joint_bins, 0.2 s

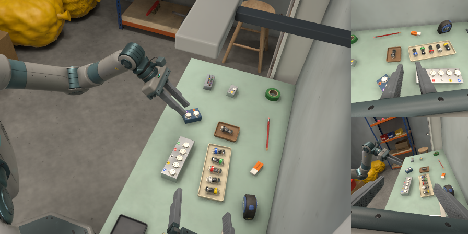R joints 4 67 19 112 -59 66 -16, 531 -381 1152, 46 81 -36, 70 -58 -42, 128. L joints 45 19 -32 111 -136 87 10, 693 40 1010, 53 -50 -68, -66 -75 4, 32. Torso joints 731. Camera 275 -699 1942, 30 58 -76, 91 -42 4

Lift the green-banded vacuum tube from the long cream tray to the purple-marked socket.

128 128 128 128 128 128 128 255 133 111 116 104 118 127 126 64 128
